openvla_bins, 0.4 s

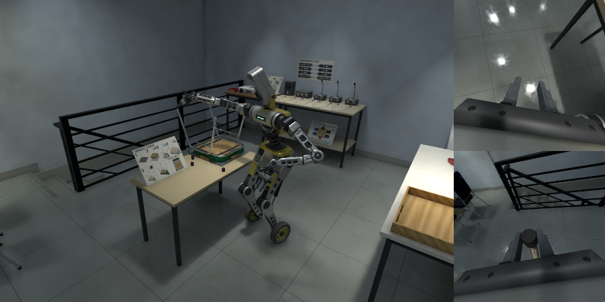R -458 -418 2561, -75 37 55, 43 -36 83, 29. L 221 261 1905, -48 87 13, -44 -36 82, 34. Base. Camera 1720, 0 -92 -40

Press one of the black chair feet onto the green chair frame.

128 132 130 128 128 128 0 128 128 128 128 128 128 78 128 128 128
